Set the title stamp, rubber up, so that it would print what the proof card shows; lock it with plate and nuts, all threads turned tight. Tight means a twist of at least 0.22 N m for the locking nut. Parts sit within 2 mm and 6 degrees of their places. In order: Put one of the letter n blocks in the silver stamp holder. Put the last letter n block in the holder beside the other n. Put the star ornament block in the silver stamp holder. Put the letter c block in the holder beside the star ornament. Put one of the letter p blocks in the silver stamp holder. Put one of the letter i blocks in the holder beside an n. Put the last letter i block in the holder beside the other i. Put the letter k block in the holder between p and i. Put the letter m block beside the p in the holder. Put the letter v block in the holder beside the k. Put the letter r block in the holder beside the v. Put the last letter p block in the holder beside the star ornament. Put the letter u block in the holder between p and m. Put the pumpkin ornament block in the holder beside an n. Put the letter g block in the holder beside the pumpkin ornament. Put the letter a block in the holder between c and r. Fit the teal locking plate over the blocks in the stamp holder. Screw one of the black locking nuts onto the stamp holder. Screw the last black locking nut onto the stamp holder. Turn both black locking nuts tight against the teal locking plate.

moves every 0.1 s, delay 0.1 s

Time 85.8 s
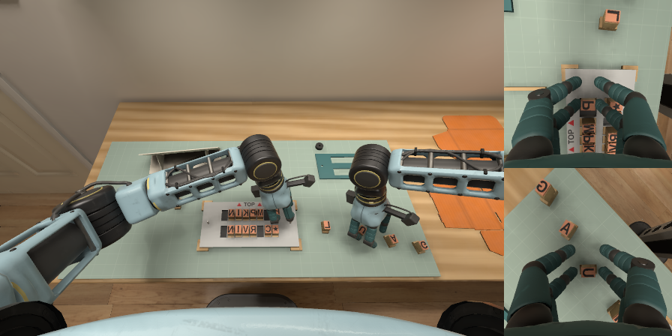C557 R575641293531591471433500426032t519476631i519524631m481524631r481476631e616554274 L522639307532595495502494400016t519516631i519484631m481484631r481517631e433593282 E500557

Lr500488496
hold
hold
Lm500511497
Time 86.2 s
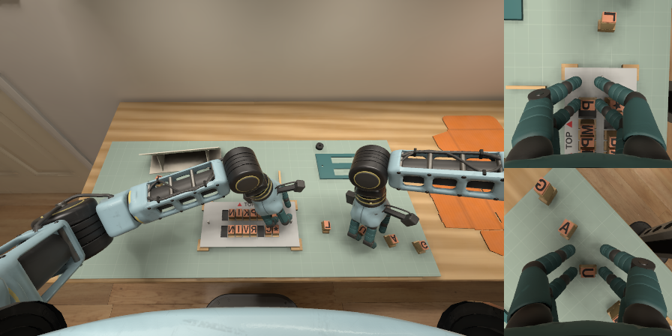C557 R575641293531591472433500426032t519476631i519524631m481524631r481476631e616554275 L521640306542591500501500400016t519516631i519484631m481483631r481517631e426595278 E500557

Lr500488496
hold
Rt500506500i500495500m500494500r500505500 Lt500511500i500489500m500499498r500500497
R499500499 L500499499m500497498r500502497
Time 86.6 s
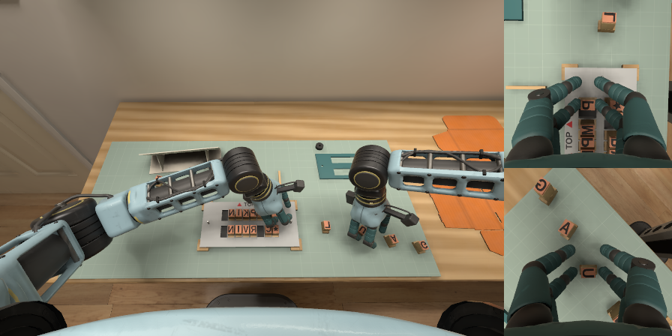C557 R575641293531591472433500426032t519476631i519524631m481524631r481476631e616554275 L521640306543590500501500400016t519516631i519484631m481483632r481517631e426595278 E500557

R499501499t500506500i500495500r500505500 Lm500495498r500503498
Rt500502500m500498500 L499498499m500495499r500504499
Rt500506498i500491497m500491497r500508497 L499496499501500500500m500494500r500507501
Rt500511496i500484494m500483494r500516494 L499493499m500494501r500507502
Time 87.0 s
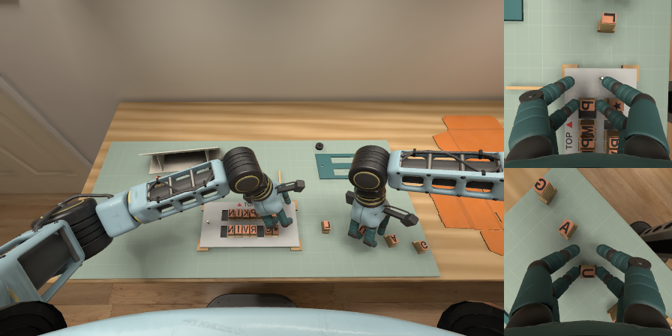C557 R575641293531591472433500426021t519482631i519519631m481518631r481481631e616554275 L521640306543591500501500400037t519526631i519474631m481479630r481520629e426595278 E500557

R499497499t500513495i500480492m500479492r500520492 L499488499
R499493499t500508497i500487495m500482493r500518493e500495501 L499480499
R499486500t500493503i500510504m500500501r500501501e502493499 L498478501
R499478499e504489497 L496481505500499501500r500501500
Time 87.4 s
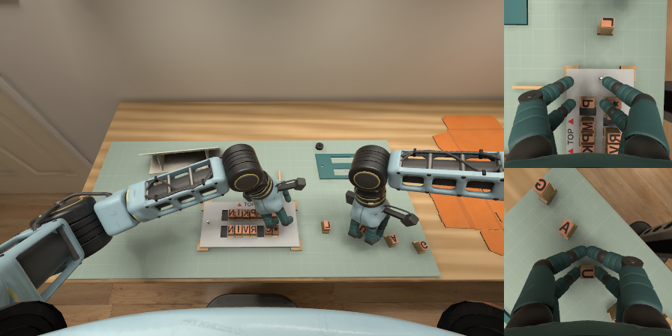C557 R575641293531591472433500426000t519492628i519504626m481516631r481483630e616554275 L521636306542591501501500400037t519527631i519473631m481474631r481526631e426594279 E500557

R496473500500504500500r500502501 L491487510500498502500
R490470500501510500500i500505502r500503500 L487493517500497503500
R479475501502522500500m500498499r500504499 L482498524500496504500
R466484503502534500500 L478499529500495504500
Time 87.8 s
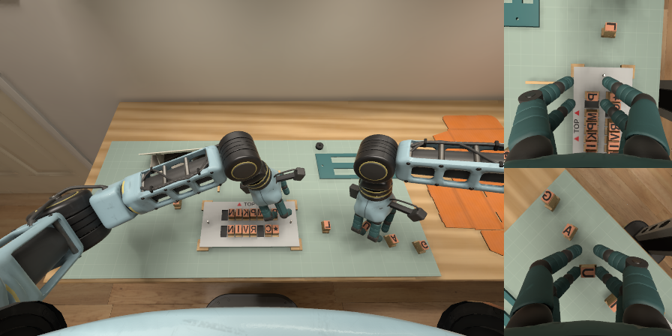C557 R574634293530591471431500428014t519485631i519515630m481518632r481482632e617550273 L519631309541591502503500400037t519527631i519473631m481473631r481527631e426592281 E500557

R453492505503547500500r500504499 L475500532499495505500
R443497507504557499500m500497499r500504499 L474500534499494505500
R437499508504563498500e483506519 L474500535500494506500e497487509
R433500509504566498500m500496498e482506519 L475500534500494506500e498487509
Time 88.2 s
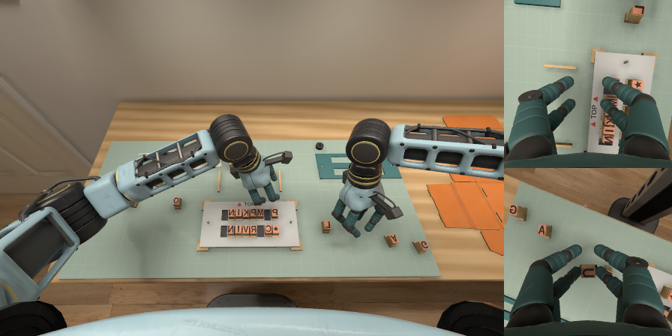C557 R563629294517592465408502461015t519484631i519516631m481518632r481483632e614551278 L512631318536593503508500400037t519527631i519473631m481473631r481527631e424589283 E500557

R432500511504567497500r500504498e482506518 L475500534500494506500e499487509
R432500513503568497500m500495498r500505498e482507517 L475500534500494505500
R433500514502568497500e479507518 L475499534500494505500
R434500516502568496500e476507519 L475500534499494505500
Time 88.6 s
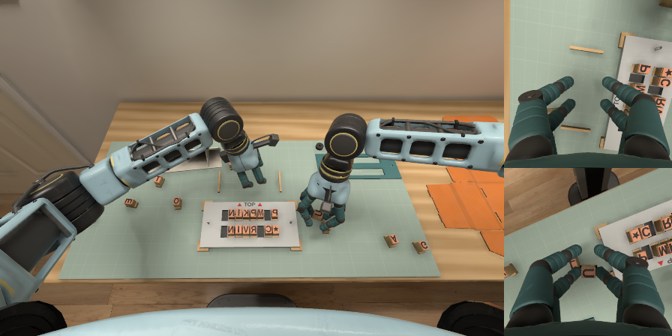C557 R541629297494594466406506534016t519484631i519516631m481518631r481483631e608553284 L504632330530595504515500401037t519527631i519473631m481473631r481527631e424586286 E500557

R437499516501565496500m500494498e473505520 L476499533499494505500
R443499515500560497500e472505519 L477500530499494505500
R452502513500551498500e474505516 L480501525500495504500
R464505510500539499500m500493498r500505498 L485504518500496504500
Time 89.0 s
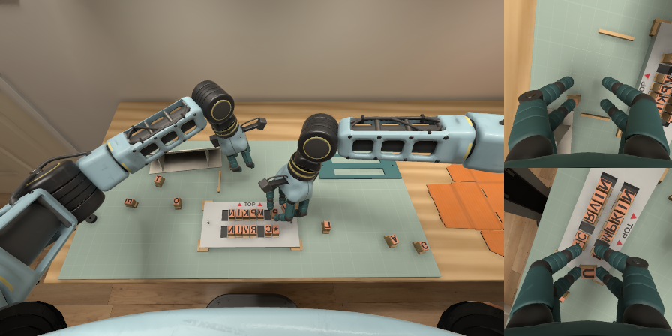C557 R517629304477595480463510592016t519484631i519516631m481518631r481483631e599555291 L495631343524597505522499403037t519527631i519473631m481473631r481527631e425582288 E500557

R476507506500526500500r500506498 L491504512
R488505503m500493499
hold
hold
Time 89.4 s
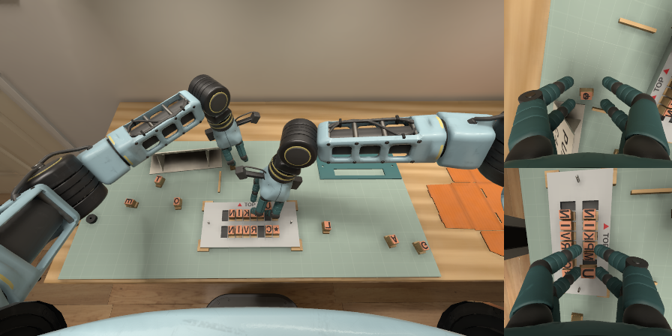C557 R507631307473596489498511599016t519484631i519516631m481517631r481483631e593557294 L491633348520598505526500403037t519527631i519473631m481473631r481527631e427581290 E500557

Rm500493498 L499500499
Rm500492498r500507498
hold
Rm500492497
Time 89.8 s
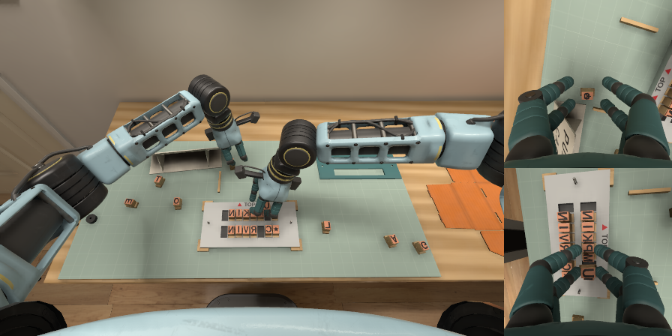C557 R507631307472595490500511599016t519484631i519516631m481517632r481483631e593557294 L490633348520598505526500403037t519527631i519473631m481473631r481527631e426581290 E500557

hold
Rr500508498
R500500499m500492497
hold
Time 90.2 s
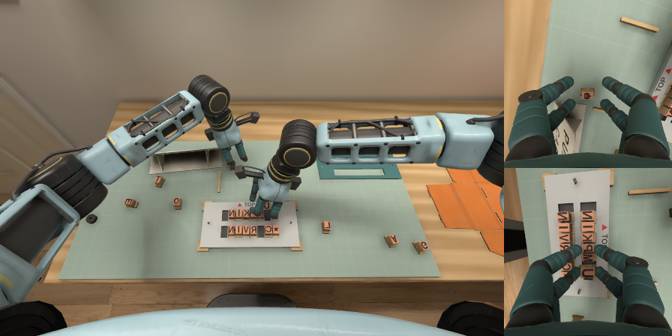C557 R507631307472595490500511599016t519484631i519516631m481517631r481483632e593557294 L490633348520598505526500403037t519527631i519473631m481473631r481527631e426581290 E500557

Rr500509497
hold
hold
R501507498500500499500 L500501499t500498500i500504499m500503500r500497500
R502514497r500510497 L500504499t500492498i500512497m500511498r500489497
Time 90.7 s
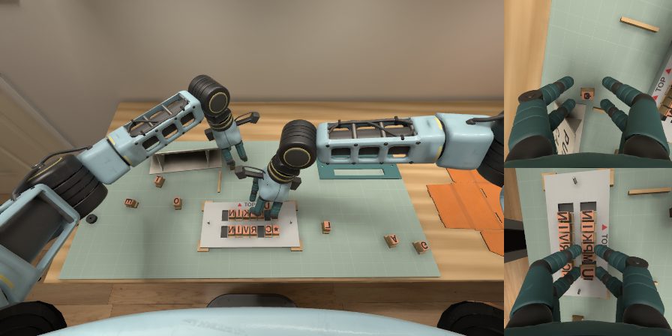C557 R507631307472595490500511599016t519484631i519516631m481517631r481483632e593557294 L490633348520598505526500403037t519527631i519473631m481473631r481527631e426581290 E500557

R502517497 L501508499t500497499i500505499m500504499r500495499
R502516497 L501510499t500491498i500513497m500512497r500487497
R501511498m500491497 L501511499t500502501i500496501m500496501r500504501
R500507499 L500511499r500505502
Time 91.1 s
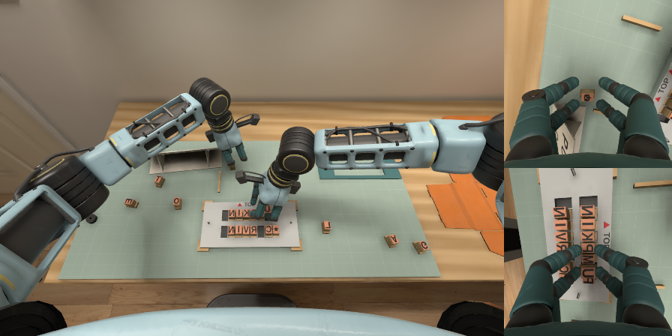C557 R508636307473596489500511599016t519484631i519516631m481517631r481483631e593559294 L491635348520598505526500403025t519522630i519480630m481480630r481520629e427582290 E500557

R499504501r500510496 L500511499
R498502502 L500510499i500496501
R499502501502500503500m500490496 L500509499
R501502498505500507500 L500508499t500501500
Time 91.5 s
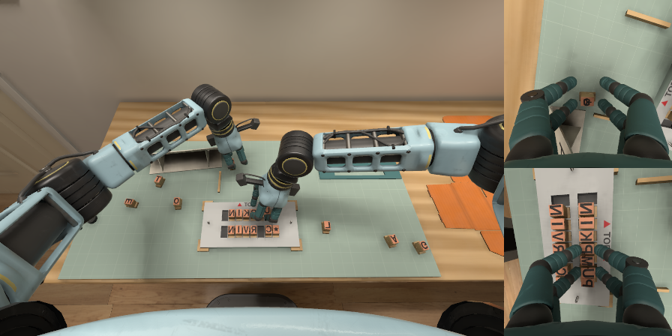C557 R508638307473596489500511599016t519484631i519516631m481517631r481483631e592561294 L491639348520598505526500403030t519523631i519477631m481476631r481523631e428583289 E500557

R504503496508501512500
R506504495510500514500r500511496 L500503499
R505503495507500511500
R503502497r500512496
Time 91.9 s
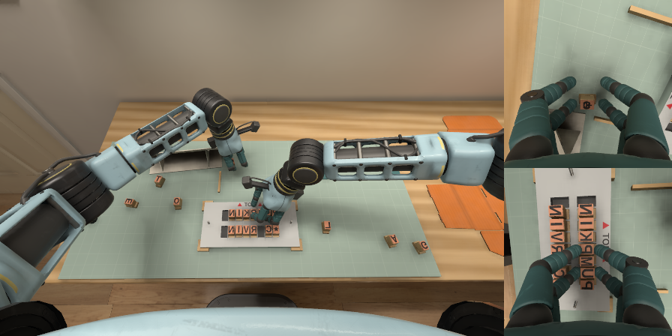C557 R508639307463593496499504600016t519484631i519516631m481516631r481483631e598562290 L491642349520598505526500403032t519524631i519476631m481476631r481524631e428583289 E500557

hold
L499500499
hold
hold
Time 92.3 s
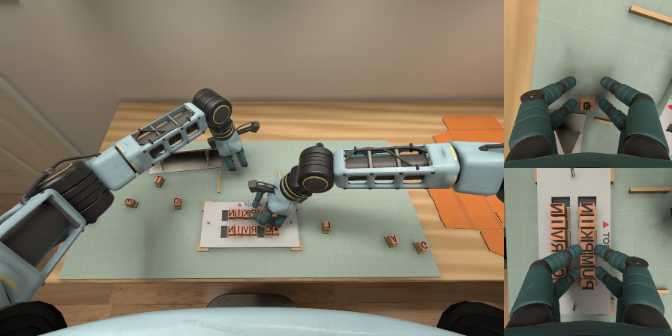C557 R509640306458591499499500600016t519484631i519516631m481517631r481483631e601563287 L491642349520598505526500403032t519524631i519476631m481476631r481524631e428583289 E500557

Rr500512496
R500499499t500489500i500511500m500501498r500500498 Lt500495500i500505500m500504500r500494500
R500498499m500503498r500498498 L500500499
Rm500505498r500496498 Lm500504500
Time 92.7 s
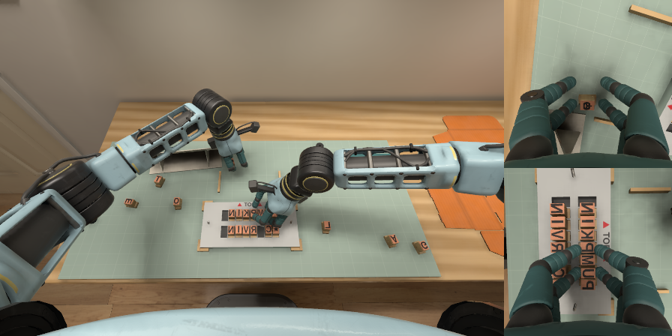C557 R509640306458591499499501600019t519482631i519517631m481517631r481483631e601563287 L491642349520598505526500403030t519523631i519477631m481476631r481523631e428584289 E500557

R500498499m500505499r500495499 Lt500496500i500505500m500504500r500496499
R500497499m500506501r500493501 Lt500496500m500504500r500497500
R500494498m500505502r500493502e500494502 Lt500499500i500501500m500500501r500498500
R499488498m500504502 L499497499t500497499i500506498m500506498r500492498
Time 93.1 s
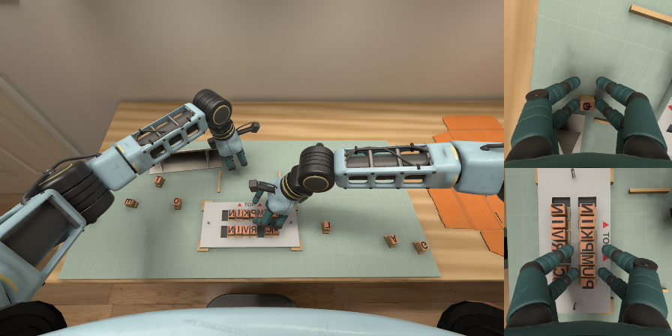C557 R509639306458591499499500600037t519473631i519527631m481523629r481478629e601563287 L491642349520598505526500403018t519517631i519483631m481481631r481518631e428584289 E500557

R499480499 L499493499t500493497i500512495m500513495r500485494
R502477499501497500500 L499486499t500491497i500515494m500517494r500483493
R508481496501491500500 L500479499i500510496m500515495r500485494
R518487493500482500500 L500473497500504500500t500499499i500503499m500513495r500487495
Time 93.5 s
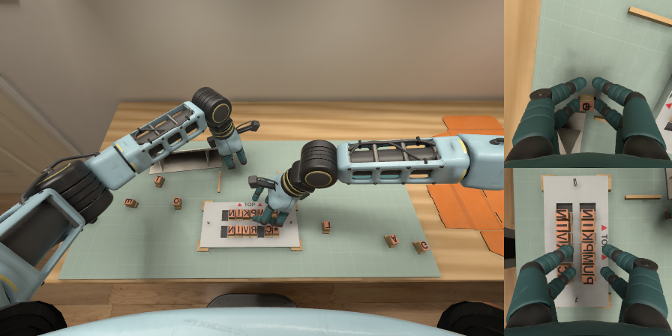C557 R509635306458591499499500600037t519473631i519527631m481526631r481474631e602559288 L491641349520598505526500403007t519513629i519490628m481482631r481515631e428583289 E500557

R530493490500471500500 L500470493500510501500t500507503i500489505m500502501r500501501
R541497488500460500500 L500474487501521502500m500503501
R550499485500451500500 L499484480501533502500i500490504
R555500483499446500500 L498493474501545502500m500504500
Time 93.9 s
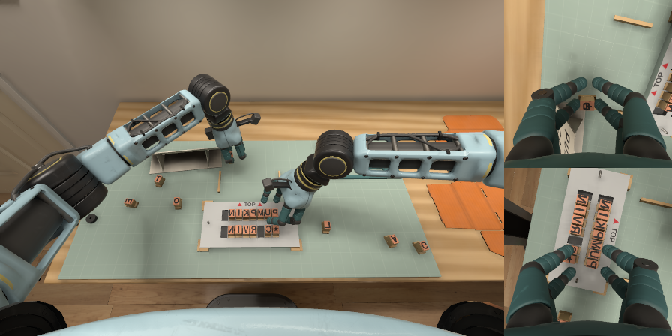C557 R518631303460591488470499596037t519473631i519527631m481527631r481473631e607557284 L491631347520598504516501401009t519514630i519489630m481481632r481517632e426581290 E500557

R558499482499443499500e511493490 L496498469502554503500m500504499e490493501
R559499483499442499500e509492492 L494500466502560503500m500504499r500498499e489492501
R560499484499442499500e508491493 L493500465503563502500
R561500485499442499500 L491500465503564502500m500504498r500497498
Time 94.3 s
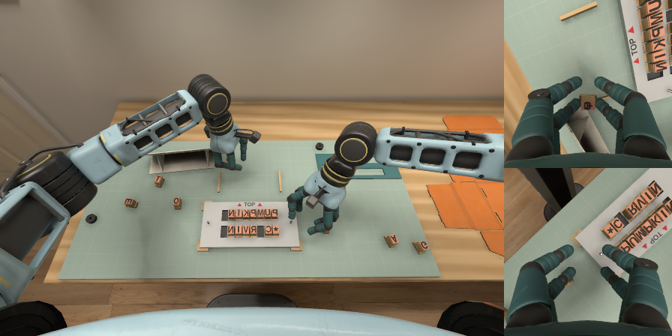C557 R537631297475591467420499560037t519473631i519527631m481527631r481473631e612554279 L490630338516599496460503408016t519516631i519484631m481483632r481518632e422579290 E500557

R562500485499442499500 L490500466503564501500m500504498
R562499486499442498500 L489501467503564500500m500504498r500496498
R562499487499442498500 L488501469503564500500r500495499
R562499488499442498500 L487501471503564499500r500495499
